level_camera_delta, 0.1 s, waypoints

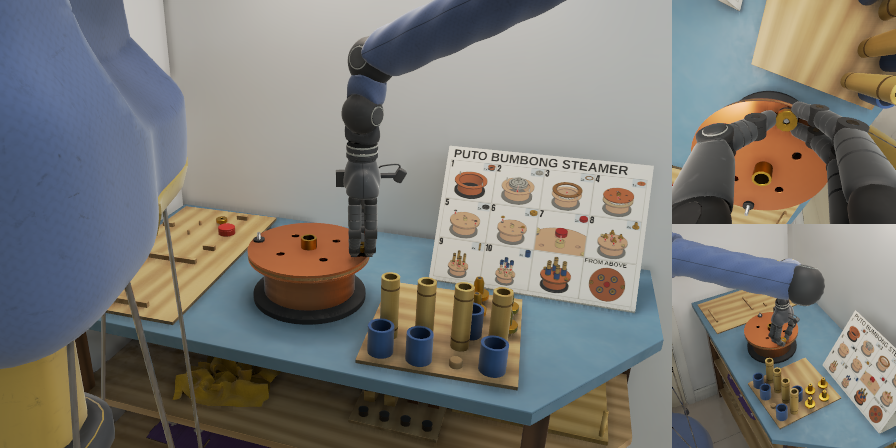R 52 562 1185, 1 100 0, 1 0 -100, 18, tips 0 -20 176, 15 19 178, -15 20 177. Base. Camera 696, 0 40 92, 100 0 0

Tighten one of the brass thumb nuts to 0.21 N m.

R501500500500546500486t500511496i500492496m500492497 B500500500
